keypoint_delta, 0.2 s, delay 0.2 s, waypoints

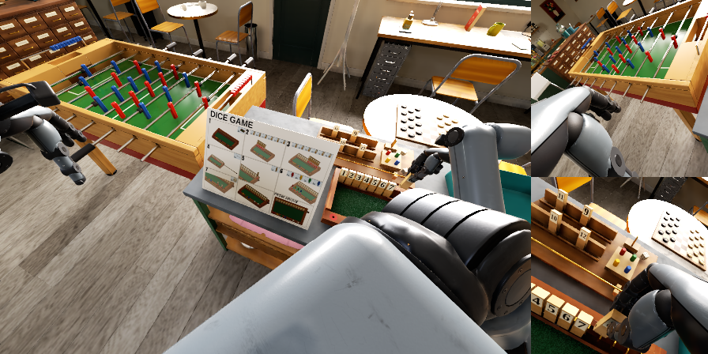R 482 498 367, -26 95 -19, 38 28 88, 9, tips 17 33 123, 25 58 125, 6 59 124, -13 42 57. L -363 270 245, 0 100 0, 56 0 -83, 96, tips 17 13 122, 29 -106 123, 6 -107 125, -18 -107 121. Base. Head -34 54. Camera 625, 0 81 59, 100 0 0

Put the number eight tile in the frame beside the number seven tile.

R498512502503503506497498490t502516495i499491497m500493497r500499501 L499501501 B500500500 E502497
